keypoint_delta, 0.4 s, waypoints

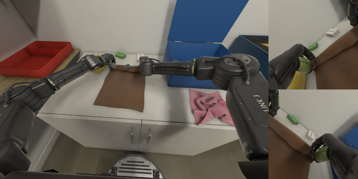R 52 429 566, 1 91 41, 1 -41 91, 2, tips 17 45 121, 21 62 126, 3 61 126, -13 54 122, -27 56 109. L -149 430 599, 10 91 40, -25 41 -88, 3, tips 16 -43 121, 19 -62 126, 4 -60 126, -13 -54 122, -27 -55 109. Base. Head 3 49. Camera 484, 0 75 66, 100 0 0

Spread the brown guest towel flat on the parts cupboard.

R497520468501484535501484525t502524487i499479492m501489495r500500500l500500500 L493519470509484534505483524t504475487i501522491m501510495r500501500l500500500 B500500500 E500500
